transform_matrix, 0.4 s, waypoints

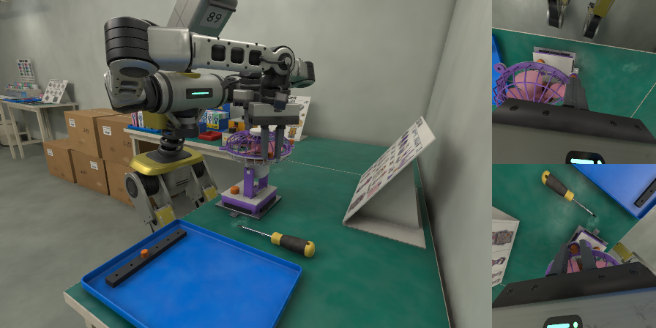R 458 -89 199, 0 0 -100, -61 -80 0, 22. L 289 41 218, 0 0 -100, -4 100 0, 0. Base. Camera 769 -602 375, -57 75 -33, 79 61 3
right matrix: 0.796 -0.606 0.000 0.458 -0.606 -0.796 0.005 -0.089 -0.003 -0.004 -1.000 0.199; gripper: 0.022
left matrix: -0.999 -0.040 -0.003 0.289 -0.040 0.999 0.002 0.041 0.003 0.002 -1.000 0.218; gripper: 0.000
base: 0.000 0.000 0.000

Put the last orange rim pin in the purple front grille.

right matrix: 0.796 -0.606 0.001 0.458 -0.606 -0.796 0.005 -0.089 -0.002 -0.004 -1.000 0.210
left matrix: -0.999 -0.040 -0.002 0.290 -0.040 0.999 0.002 0.041 0.002 0.002 -1.000 0.218
